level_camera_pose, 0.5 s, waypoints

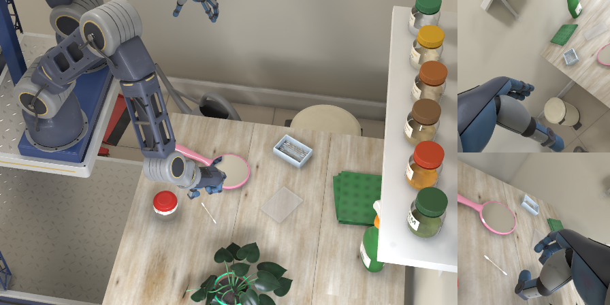R -68 1535 1052, -1 100 0, 88 1 47, 24, tips 13 14 90, 14 64 91, 5 37 62, -9 34 55. L -100 1350 1475, 0 100 0, -99 0 17, 81, tips 13 10 103, 18 -89 104, 3 -89 105, -11 -90 102. Camera 1654, -1 80 61, 100 1 0
R483884513499600500588501547024t500500500i500500500m500500500r500500500 L475838619500600500401500517081t500500500i500500500m500500500r500500500

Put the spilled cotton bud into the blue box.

R485896513500600500586500551024m500500501r500500501
